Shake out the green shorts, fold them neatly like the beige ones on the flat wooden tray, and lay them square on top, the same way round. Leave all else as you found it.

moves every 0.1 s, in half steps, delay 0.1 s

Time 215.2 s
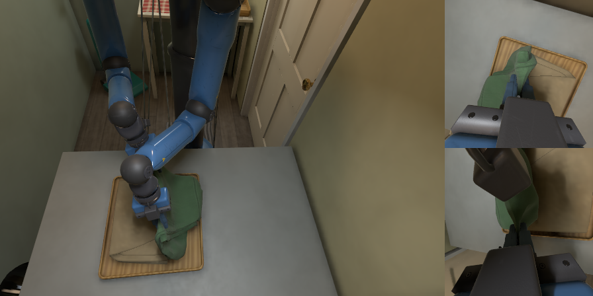C555 R463692357536590474407531478009e415658446 L473694311522593470404515477011e495658398

R533498503500496500500 L539498506499496498500 B505492490
R528498503500496500500 L535498503500496500500 B504493491
R527498501 L532500501 B504494492
R524500501499498498500 L529500500502498499500 B504494493
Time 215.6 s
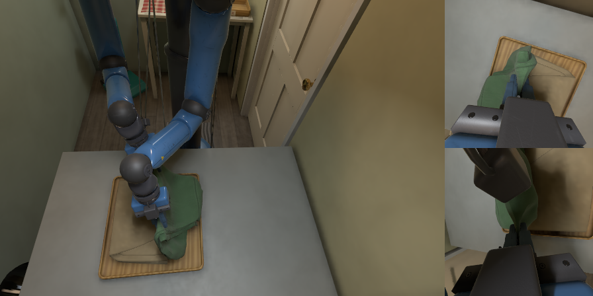C555 R462692357536590474407531478009e413657445 L472694311522593470404515477011e492659399

R520500501499496498500 L523498502501498497500 B503495494
R513500501 L517498504499498498500 B502496495
R508498502 L511498502500498500500 B501498497
L507498500
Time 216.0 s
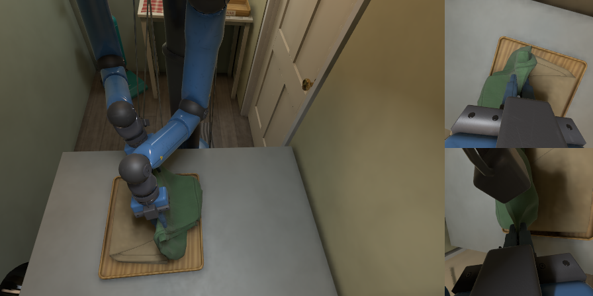C555 R462692357537589473408531477009e412657445 L472694311523593470404516476011e490659400

hold
R503500501 L503500501
hold
hold
